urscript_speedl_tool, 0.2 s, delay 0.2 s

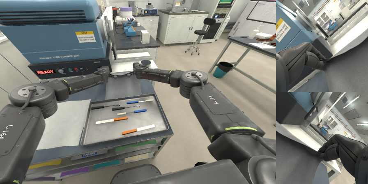R -25 425 651, -10 84 53, -16 -54 83, 0, tips 12 31 105, 18 39 105, 4 40 105, -11 41 102, -23 41 92. L -234 427 611, -10 85 53, 16 53 -83, 0, tips 12 -32 105, 17 -40 105, 4 -41 105, -11 -39 101, -23 -41 92. Base. Camera 505, 0 72 69, 100 0 0

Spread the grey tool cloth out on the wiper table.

speedl(in_tool([0.004, 0.005, 0.096, -0.04, 0.00, 0.00]), a=5) # right
rq_move(255) # right
set_thumb([0.000, 0.000, 0.000]) # right
set_index([0.000, 0.000, 0.000]) # right
set_middle([0.000, 0.000, 0.000]) # right
set_ring([0.000, 0.000, 0.000]) # right
set_little([0.000, 0.000, 0.000]) # right
speedl(in_tool([-0.005, -0.004, 0.096, 0.06, 0.03, -0.01]), a=5) # left
rq_move(255) # left
set_thumb([0.000, 0.000, 0.000]) # left
set_index([0.000, 0.000, 0.000]) # left
set_middle([0.000, 0.000, 0.000]) # left
set_ring([0.000, 0.000, 0.000]) # left
set_little([0.000, 0.000, 0.000]) # left
set_base([0.000, 0.000, 0.00])
